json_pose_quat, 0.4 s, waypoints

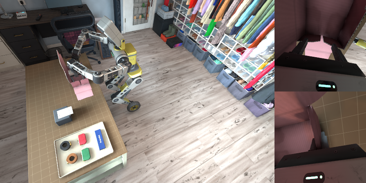R 514 -158 27, 36 2 -93, 5 -100 0, 9. L 490 80 90, 2 -1 -100, -100 -2 -2, 80. Base. Camera 389 1099 1104, -29 -53 -80, -91 41 6
{"right": {"position": [0.514, -0.158, 0.027], "rotation": [0.004, -0.982, -0.027, -0.186], "gripper": 0.009}, "left": {"position": [0.490, 0.080, 0.090], "rotation": [0.003, -0.716, 0.699, -0.007], "gripper": 0.080}, "base": [0.000, 0.000, 0.000]}

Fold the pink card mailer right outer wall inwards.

{"right": {"position": [0.513, -0.160, 0.000], "rotation": [0.004, -0.984, -0.027, -0.175]}, "left": {"position": [0.488, 0.081, 0.079], "rotation": [0.002, -0.715, 0.699, -0.001], "gripper": 0.081}}
